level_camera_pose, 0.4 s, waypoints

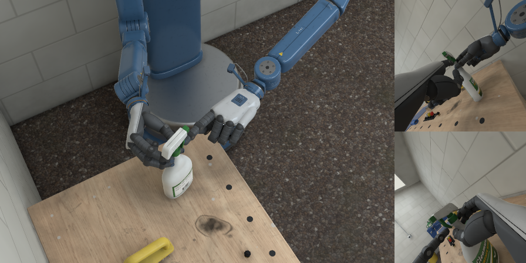R -89 1301 767, 81 12 -58, -54 -22 -81, 25, tips 23 48 176, 33 96 179, 9 92 179, -14 61 80, -31 60 72. L 12 1388 844, -40 77 -50, 49 64 59, 0, tips 48 -118 122, 38 -201 140, 8 -51 103, -13 -47 94, -27 -45 95. Camera 1487, -1 84 54, 100 2 0
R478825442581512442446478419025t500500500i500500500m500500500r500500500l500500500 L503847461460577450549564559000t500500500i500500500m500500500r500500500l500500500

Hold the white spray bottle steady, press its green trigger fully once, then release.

R479825443581512443446478419011t500515495i499486496m499485494l501500500 L502847460461578451550562561000i498490487r499500501l501498495
